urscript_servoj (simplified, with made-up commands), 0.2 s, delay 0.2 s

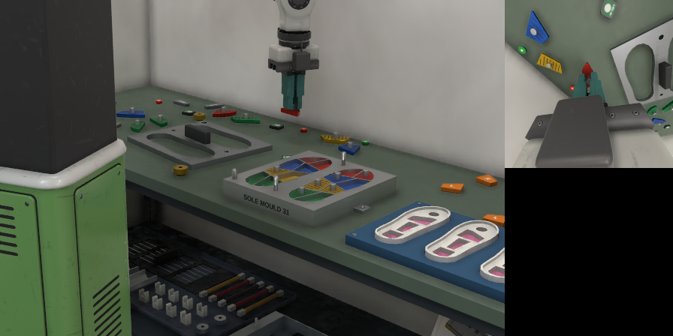R joints -42 74 113 95 -71 -69 76, 741 -66 92, 0 0 -100, -69 72 0, 10. Torso joints 468. Base. Camera -858 -570 531, 89 33 -33, 35 -94 1
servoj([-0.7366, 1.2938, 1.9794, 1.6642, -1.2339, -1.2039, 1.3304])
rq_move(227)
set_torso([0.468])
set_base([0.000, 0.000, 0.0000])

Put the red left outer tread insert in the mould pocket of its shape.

servoj([-0.7492, 1.1980, 1.9418, 1.8638, -1.1004, -1.3539, 0.5896])
rq_move(255)
set_base([0.000, 0.000, -0.0001])
